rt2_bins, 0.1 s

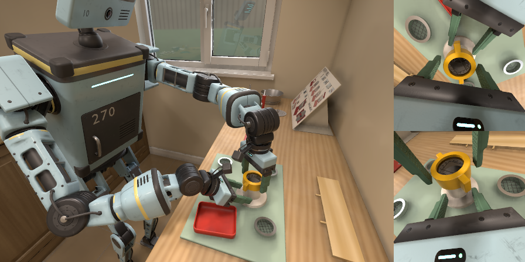R 599 38 36, 61 60 -52, 70 -71 -1, 57. L 623 62 87, 2 2 -100, -79 61 0, 84. Base. Camera 707 -431 537, -44 75 -49, 87 50 -3

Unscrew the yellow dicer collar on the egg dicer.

0 128 128 128 128 128 128 125 128 128 128 128 128 124 61 128 128 128
